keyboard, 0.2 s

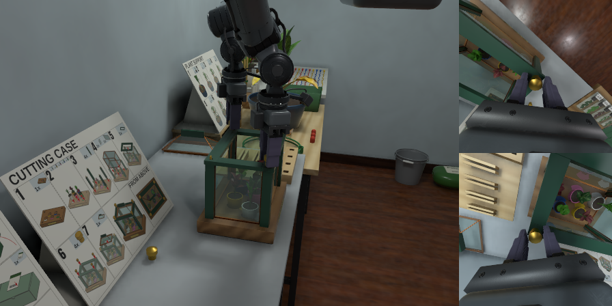R 19 361 1112, 0 100 0, 23 0 -97, 33. L 101 362 857, 0 100 0, 27 0 -96, 33. Base. Camera 571, 1 38 93, 100 -3 0

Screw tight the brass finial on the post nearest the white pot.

R> q9 z7 L> q9
